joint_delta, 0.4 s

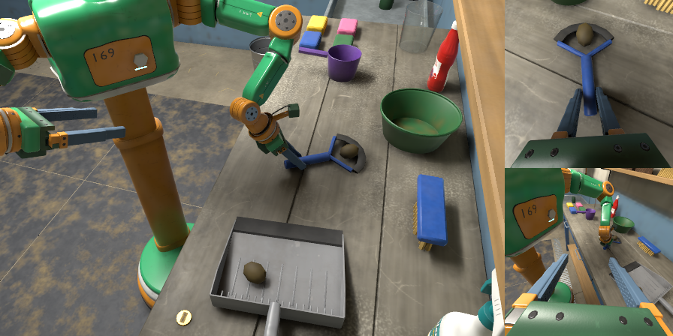R joints 67 55 -47 94 -42 90 -67, 315 -73 300, -29 84 -45, 94 35 5, 80. L joints 81 52 -124 112 45 -86 -28, 331 336 19, 15 56 -81, 97 -26 1, 27. Torso joints 887. Camera 878 -62 691, -62 30 -72, 47 88 -4

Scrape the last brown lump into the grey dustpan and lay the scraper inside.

L505509501511496504497473
